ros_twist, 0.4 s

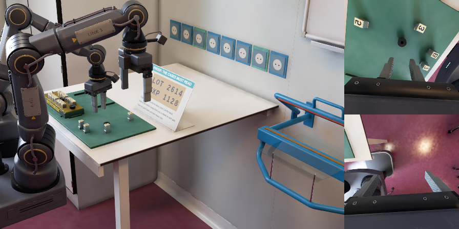R 294 -422 338, 0 0 -100, 0 -100 0, 110. L 420 60 84, 0 1 -100, -95 -30 0, 36. Base. Camera -364 -1476 818, 55 73 -41, 80 -60 1

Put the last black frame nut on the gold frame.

right_twist: {linear: {x: -0.001, y: -0.002, z: 0.000}, angular: {x: 0.00, y: 0.00, z: 0.00}}
right_gripper: {position: 0.110}
left_twist: {linear: {x: 0.022, y: -0.066, z: -0.028}, angular: {x: 0.00, y: 0.01, z: 0.45}}
left_gripper: {position: 0.036}
cmd_vel: {linear: {x: 0.000, y: 0.000}, angular: {z: 0.000}}
